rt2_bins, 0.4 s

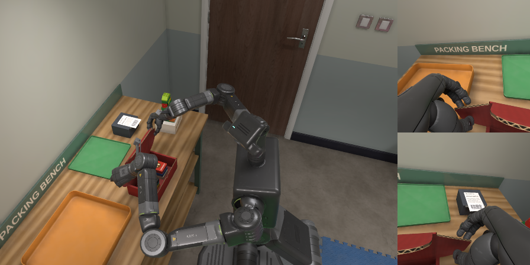R 549 -293 186, 24 29 -93, 77 -64 0, 21, tips 15 29 124, 24 65 125, 6 65 125, -10 40 66, -21 39 60. L 607 8 185, 16 -35 -92, -91 -41 0, 18, tips 15 -30 124, 24 -64 125, 6 -63 125, -10 -40 66, -21 -39 59. Base. Camera 170 804 1311, 9 -70 -70, -99 -15 2

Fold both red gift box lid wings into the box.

0 129 128 127 128 128 128 234 128 131 128 128 124 128 128 124 128 128 128 128 128 128 128 128 128 128 128 129 128 237 128 124 128 128 132 128 128 132 128 128 128 128 128 128 128 128 128 128
